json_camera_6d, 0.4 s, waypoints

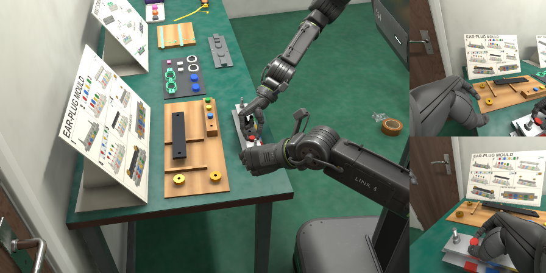R 135 0 1133, 8 100 3, -100 7 3, 6, tips 13 26 104, 13 52 105, 5 38 53, -8 35 47, -18 35 43. L 116 47 931, -4 13 99, 99 -15 6, 18, tips 12 -18 104, 13 -61 106, 5 -36 62, -9 -34 55, -18 -33 50. Base. Camera 812, -7 -75 -66
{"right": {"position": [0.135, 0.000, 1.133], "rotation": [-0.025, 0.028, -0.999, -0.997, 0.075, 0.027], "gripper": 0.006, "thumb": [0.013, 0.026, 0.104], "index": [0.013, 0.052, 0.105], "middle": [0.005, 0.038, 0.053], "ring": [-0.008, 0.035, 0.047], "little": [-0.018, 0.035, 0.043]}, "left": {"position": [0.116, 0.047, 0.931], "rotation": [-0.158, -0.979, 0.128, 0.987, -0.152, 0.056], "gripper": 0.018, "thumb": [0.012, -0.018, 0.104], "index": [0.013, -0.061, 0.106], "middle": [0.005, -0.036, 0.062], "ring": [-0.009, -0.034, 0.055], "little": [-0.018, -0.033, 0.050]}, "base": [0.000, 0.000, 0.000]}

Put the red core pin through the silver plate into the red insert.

{"right": {"position": [0.135, 0.001, 1.133], "rotation": [-0.025, 0.028, -0.999, -0.997, 0.075, 0.027], "gripper": 0.011, "thumb": [0.014, 0.022, 0.105], "index": [0.013, 0.055, 0.105], "middle": [0.005, 0.037, 0.054], "ring": [-0.008, 0.034, 0.048], "little": [-0.018, 0.034, 0.044]}, "left": {"position": [0.116, 0.047, 0.931], "rotation": [-0.156, -0.979, 0.127, 0.987, -0.151, 0.054], "gripper": 0.018, "thumb": [0.012, -0.017, 0.104], "index": [0.013, -0.061, 0.105], "middle": [0.005, -0.036, 0.063], "ring": [-0.009, -0.034, 0.055], "little": [-0.018, -0.033, 0.049]}, "base": [0.000, 0.000, 0.000]}
